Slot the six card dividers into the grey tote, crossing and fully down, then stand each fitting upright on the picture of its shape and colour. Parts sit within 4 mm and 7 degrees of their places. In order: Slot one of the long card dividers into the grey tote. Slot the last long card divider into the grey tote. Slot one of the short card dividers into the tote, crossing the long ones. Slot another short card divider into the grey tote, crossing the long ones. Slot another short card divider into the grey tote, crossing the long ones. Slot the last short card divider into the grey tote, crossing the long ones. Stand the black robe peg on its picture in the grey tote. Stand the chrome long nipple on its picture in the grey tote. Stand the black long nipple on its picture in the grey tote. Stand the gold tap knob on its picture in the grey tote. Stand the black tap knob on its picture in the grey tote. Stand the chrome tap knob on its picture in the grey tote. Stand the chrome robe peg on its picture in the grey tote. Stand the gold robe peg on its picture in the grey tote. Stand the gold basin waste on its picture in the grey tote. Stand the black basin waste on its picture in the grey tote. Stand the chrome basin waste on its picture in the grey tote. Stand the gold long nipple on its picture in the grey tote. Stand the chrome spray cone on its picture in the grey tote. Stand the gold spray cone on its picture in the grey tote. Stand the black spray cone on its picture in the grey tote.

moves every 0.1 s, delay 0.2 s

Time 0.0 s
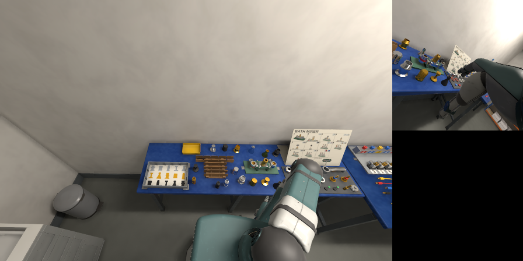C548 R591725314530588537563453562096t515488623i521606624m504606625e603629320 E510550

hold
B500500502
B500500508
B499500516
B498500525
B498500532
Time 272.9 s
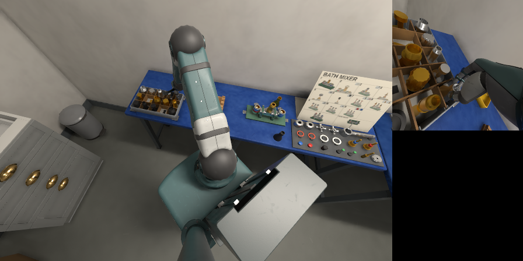C561 R468692430499600500472500596020t515527624i521563626m504563625e493563361 E462562

Rt500499500
hold
hold
R507489500500501500500t500499500i500501500m501501500
R516479499500503500500
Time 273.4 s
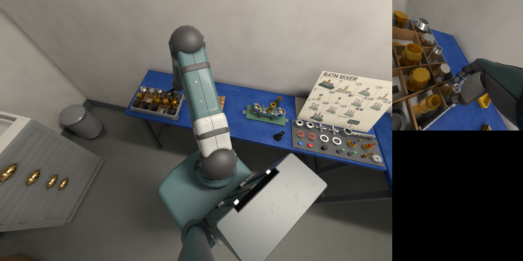C561 R468692430499600500472500596033t515522624i521571626m504571625e493564361 E462562

R531480498500506500500
R544487498500508500500
R552494499500510500500
R555498498499510500500
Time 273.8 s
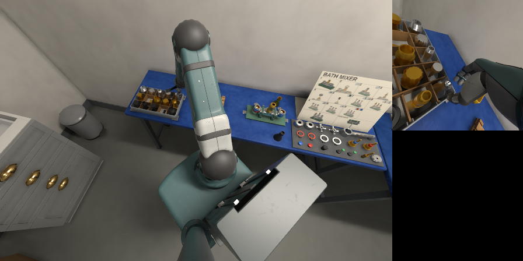C561 R472687430499600500475499597035t515522624i521572626m504572625e497558359 E462562

R556500498499511499500
R556500499500511499500
R556500498500511500500
R557500498500511500500
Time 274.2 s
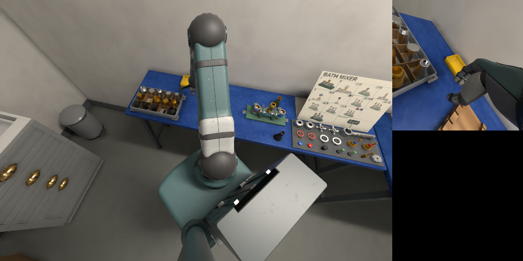C561 R497684429499600500491500600035t515522624i521572626m504572625e508555358 E462562

R557500498500511499500
R557501498500511499500
R557500497500511500500
R557500497500511500500
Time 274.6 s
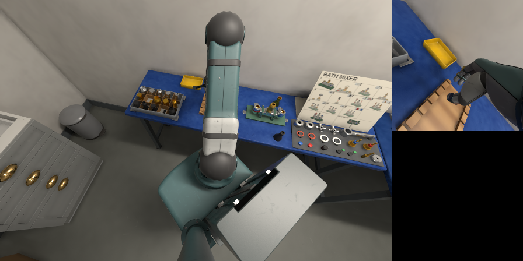C561 R520684428499600500508500600035t515522624i521572626m504572625e519554358 E462562

R557500498500511500500
R557500498500511500500
R557500497500511499500
R557500497500510499500
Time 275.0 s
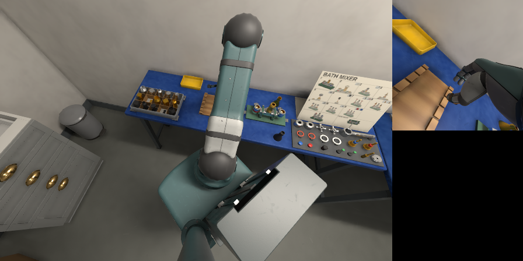C561 R543685427499600500524500597035t515522624i521572626m504572625e530555357 E462562

R557500497500510499500
R557500497500510500500
R556499497500510500500
R556499497500509500500
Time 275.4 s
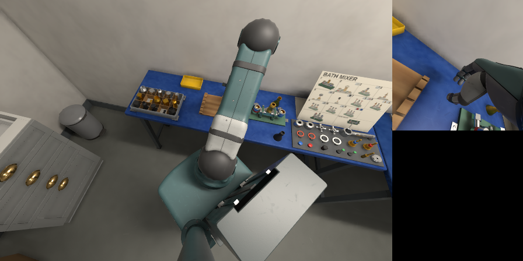C561 R566685426500600500539500592035t515522624i521572626m504572625e541557355 E462562

R556500497500509499500
R556500497500509499500
R556500497500509499500
R556500496500508499500
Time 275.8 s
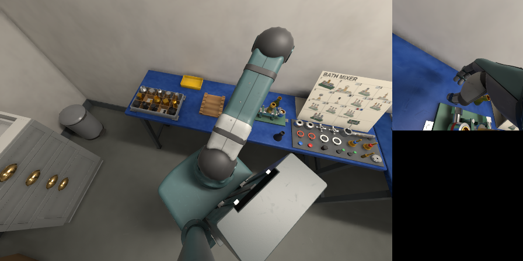C561 R587684425499600500550500586035t515522624i521572626m504572625e551561353 E462562

R556500497500508499500
R555500497500508500500
R551500497500507500500
R546499497500506499500
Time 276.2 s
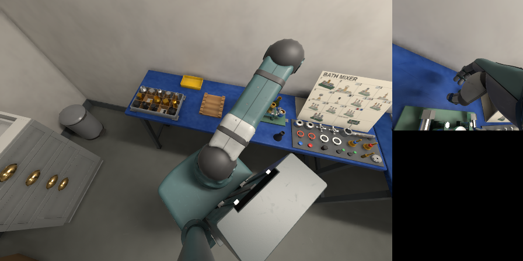C561 R613685424500600500562500579035t515522624i521572626m504572625e561568351 E462562

R535499497501504499500
R524500498501503499500
R513500499
hold
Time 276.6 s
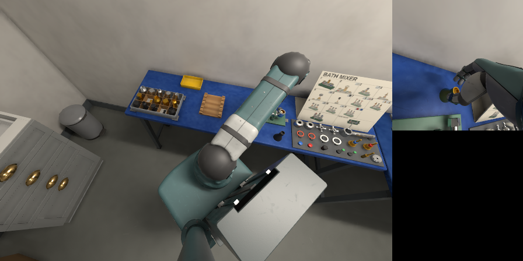C561 R630684423500600500568501573035t515522624i521572626m504572625e568576349 E462562

R500500499
hold
hold
hold
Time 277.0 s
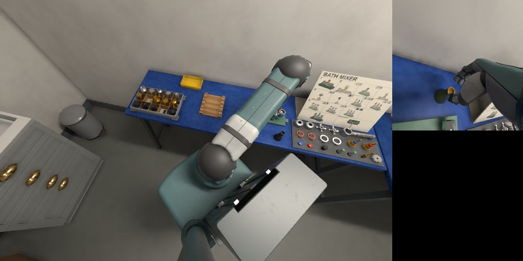C561 R635685422500600500569500572035t515522624i521572626m504572625e570577349 E462562

R503505499
R506510498500501500500
R505514498
R502515499
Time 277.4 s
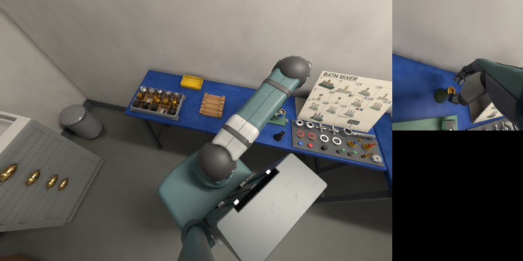C561 R636686422500600500569500572035t515522624i521572626m504572625e570578349 E462562

R500514499
R500511500
R500506500
R500502500
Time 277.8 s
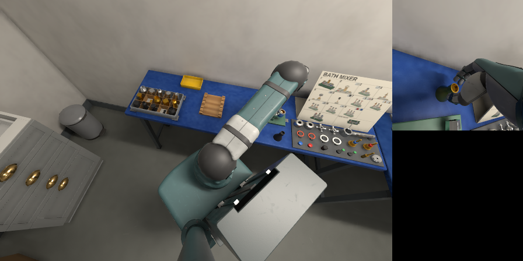C561 R637692422500600500570500571035t515522624i521572626m504572625e571582350 E462562

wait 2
Rt500505500i500494500m500496500
hold
Ri500494500m500496500
Rt500504500i500494500m500496500
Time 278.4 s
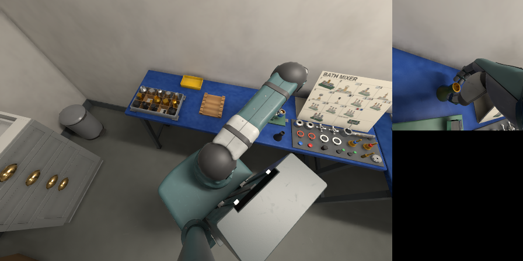C561 R637693422500600500570500571035t515522624i521572626m504572625e572584350 E462562

Ri500494500m500496500
Rt500504500i500494499m500496500
Rt500499500i500498499m500495500
hold
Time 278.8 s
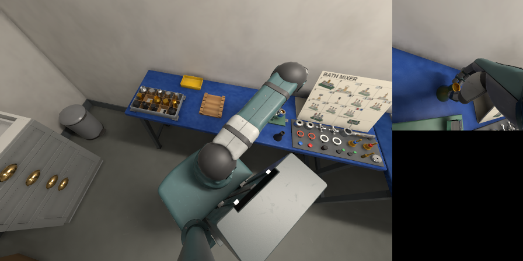C561 R637693422500600500570500571021t515528624i521563626m505565625e572584350 E462562

Rm500495500
Rt501507498i499496499m500500499
Rt501513497i499493498m500499499
Ri499494499
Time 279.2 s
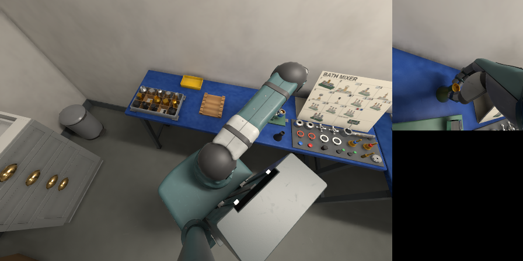C561 R637693422500600500570500571020t515526624i522562625m505561625e572584350 E462562

R500498500i500493498m500498499
R499487500m500497499
R497473500t501511497i500492497
R490462500500499500500t501512497i499492497
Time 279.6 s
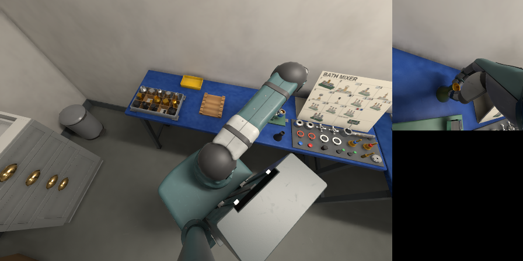C561 R637693422500600500570500571018t515529624i521561626m504562625e572583350 E462562

R481460500499497500500t501513497i499491497m500496498
R471463501499496500500t501514496i499490497
R462470501500495500500t502515496
R454480501500494500500
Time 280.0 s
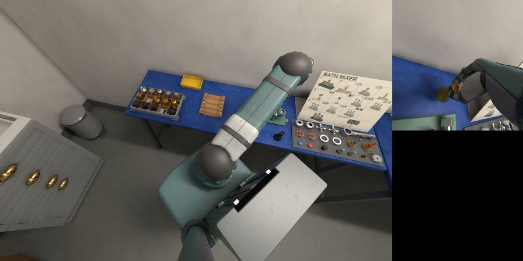C561 R632679422500600500569500573017t515529624i521561625m504562625e568572348 E462562

R449488501500493501500
R446494502499493501500
R444498502500492501500
R444500501500492500500
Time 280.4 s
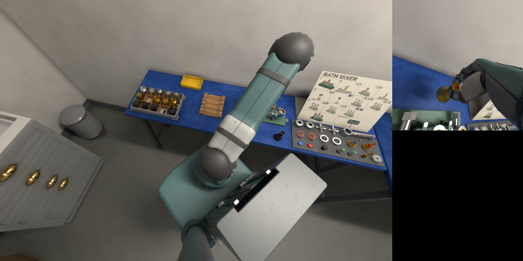C561 R614670422501600500562499578017t515529624i521561625m504562625e558558346 E462562

R444500501500491500500
R444499502499491501500
R444500502499491501500
R443500502500490501500
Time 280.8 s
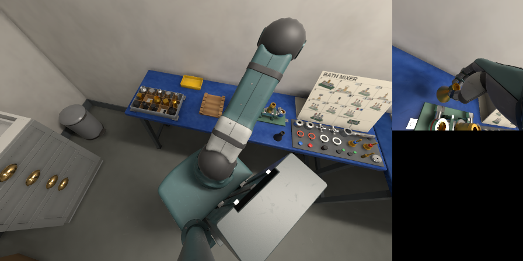C561 R591669422501600500552499585017t515529624i521561625m504562625e548551346 E462562

R443500502500490500500
R443500502500490500500
R443500502500490501500
R443500501500489501500
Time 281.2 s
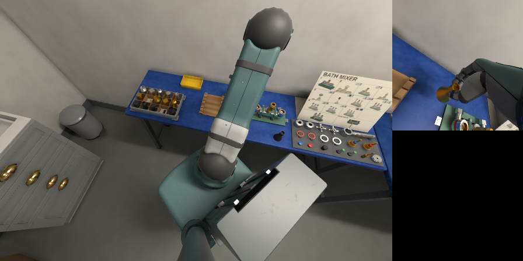C561 R568669423501600500539500592017t515529624i521561625m504562625e538547346 E462562

R443499501500489500500
R443499502500488500500
R442500502499488500500
R442500501499488501500
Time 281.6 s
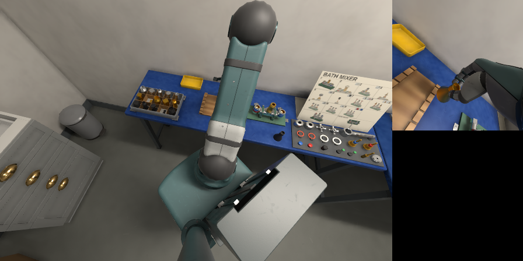C561 R545669424501600500524499597017t515529624i521561625m504562625e529544346 E462562

R442500501500489501500
R443499501500489501500
R443500501500488500500
R442500501500488500500
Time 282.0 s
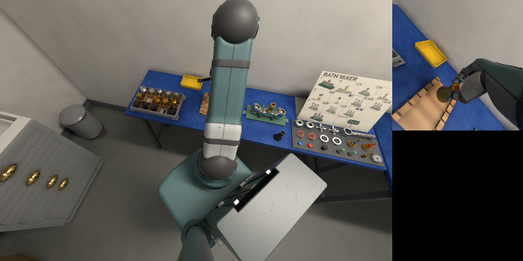C561 R521669424500600500507500600017t515529624i521561625m504562625e519543347 E462562

R442500501500488501500
R442499501500489501500
R443499500500489501500
R443500500500489500500
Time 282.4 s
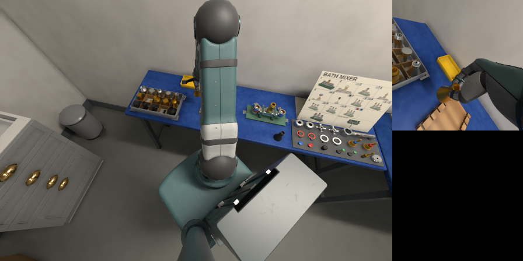C561 R498669425501600500490500599017t515529624i521561625m504562625e509544347 E462562

R443500500500489500500t501514496i499489496
R442499500501489500500
R443500500500490501500
R443500500500490501500
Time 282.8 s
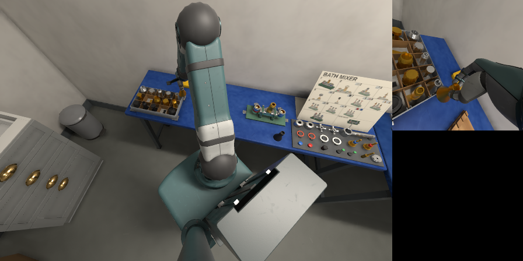C561 R474669426501600500473501596017t515529624i521561625m504562625e499546348 E462562

R443500500500490500500
R444500500500490500500
R446501499500491501500
R450504500501493501500
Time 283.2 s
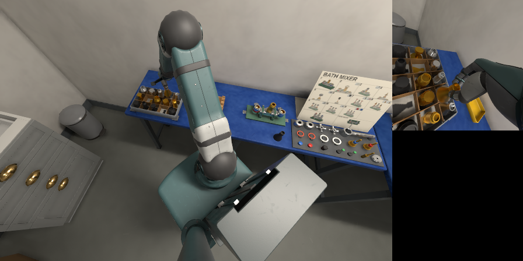C561 R451669426501600500459501591017t514529624i521561625m504562625e489550349 E462562

R454507500501493501500
R460512499500494500500
R467516499500495500500
R479518499
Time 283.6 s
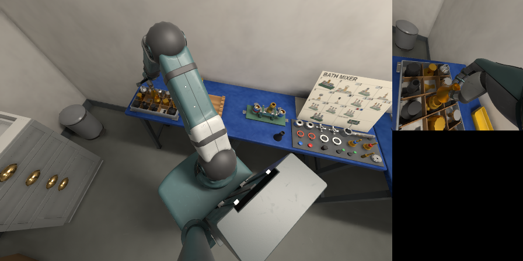C561 R430671427500600500448500586017t514529624i521561625m504562625e480556350 E462562

R490517500
R496510500
R499503499
hold
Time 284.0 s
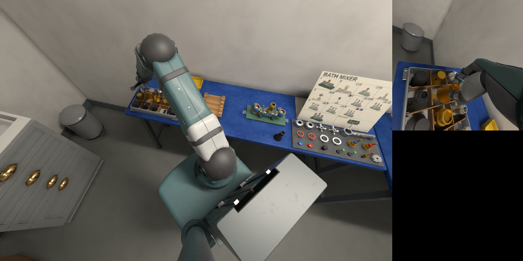C561 R420678427500600500444501583017t514529624i521561625m504562625e474564353 E462562

hold
R500508500500501501500
R500518501500502501500
R500524501
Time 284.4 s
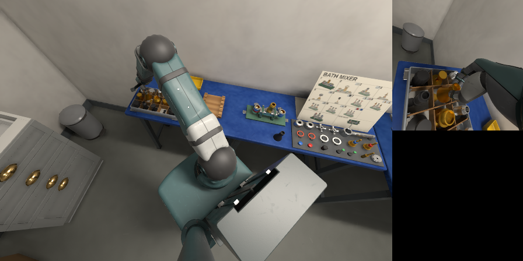C561 R420679427500600500444500583017t514529624i521561625m504562625e474564353 E462562

R500525501
R500520499
R501514499
R500506500
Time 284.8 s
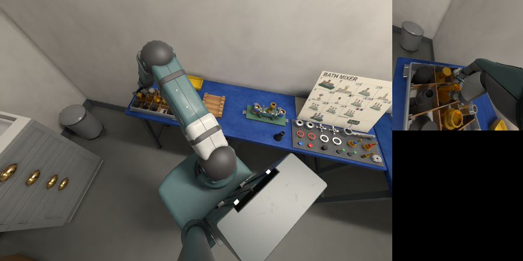C561 R420687427499600500446500584017t514529624i521561625m504562625e472571355 E462562

hold
R500500500
hold
Rt501511497i500492497m500497499
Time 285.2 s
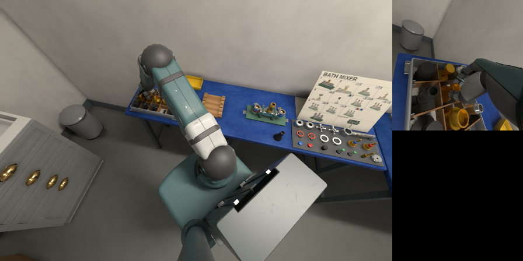C561 R420692427499600500446500584017t514529624i521561625m504562625e471573357 E462562

Rt500504499i500497499m500499500
Rt500499500i500501500m500501500
Rt500497500i500503500m500503500
Rt500495500i500505500m500505500
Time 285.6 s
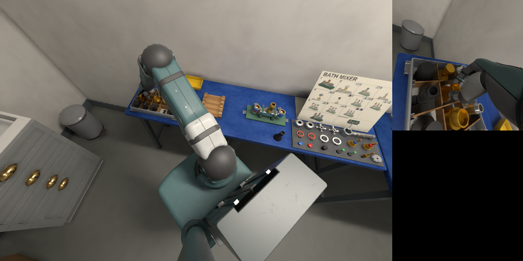C561 R420692427499600500446500584018t514529624i521561625m504562625e471573357 E462562

Rt501494500i500510500m500508500
Rt501497500i500507500m500506500
hold
hold
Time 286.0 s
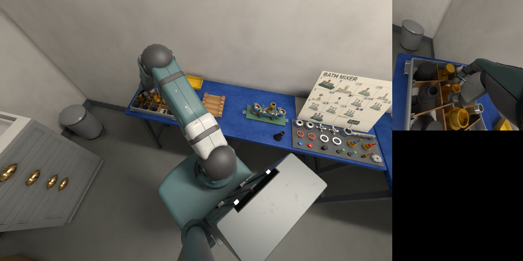C561 R420692427499600500446500584031t514523624i521569625m504569625e471573357 E462562

hold
R505488498500501500500t500499500i500501500m500501500
R513477496500502500500
R527474491500503500500
R539480487500505500500
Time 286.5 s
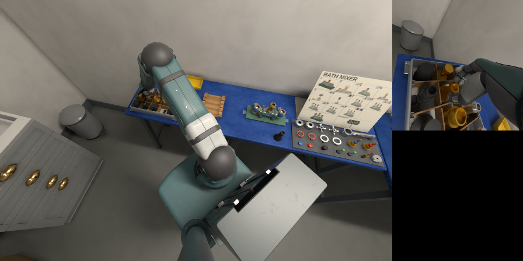C561 R421690426499600500446500584033t515522624i521571625m504571625e472571356 E462562

R547487485499506500500
R551493484499506499500
R553497484500507499500
R554499484500508500500
